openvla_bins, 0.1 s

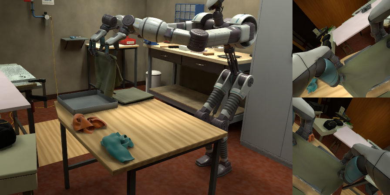R -337 -303 1951, -3 95 30, -75 18 -64, 0, tips 23 52 151, 30 73 154, 5 72 153. L -220 -252 1806, -4 95 31, 81 -15 56, 2, tips 23 -48 152, 32 -70 155, 6 -71 154. Base. Camera 1372, 3 -95 -31

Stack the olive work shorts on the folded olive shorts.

128 128 128 128 128 128 0 128 128 128 128 128 128 128 128 128 128 128 128 128 128 128 0 128 128 128 128 128 128 128 128 128 128 128 128
